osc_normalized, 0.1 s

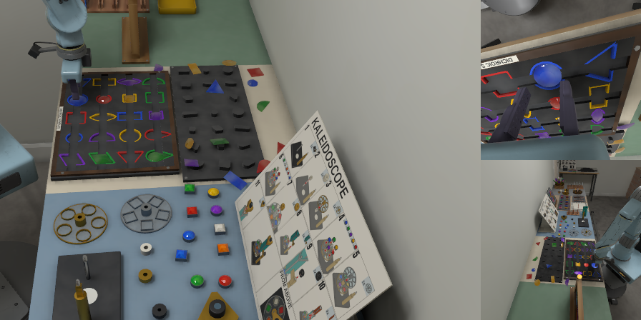R 370 -4 849, 1 1 -100, 58 81 1, 43. Base. Camera -188 -1061 1672, 56 48 -68, 71 -70 8

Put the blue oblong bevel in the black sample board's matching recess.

[0.023, -0.089, 0.038, 0.001, -0.017, -0.041, 0.24, 0.000, 0.000, 0.000]
